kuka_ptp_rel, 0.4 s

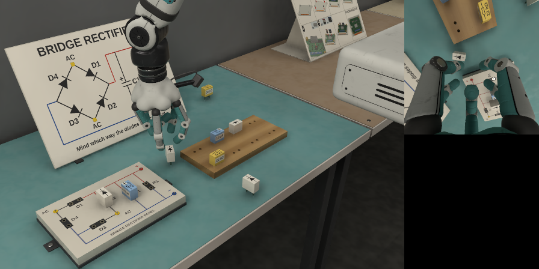R joints -27 57 92 -5 34 -74, 552 240 107, -3 -7 -100, -26 96 -6, 45, tips 0 -37 146, 35 -11 147, 20 28 147, 12 -17 93, -33 -11 147. Torso joints 863. Camera -124 735 632, 62 -58 -53, -67 -74 1

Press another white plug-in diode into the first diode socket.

PTP_REL {A1 5.49, A2 1.61, A3 1.35, A4 3.97, A5 -5.62, A6 -1.54}
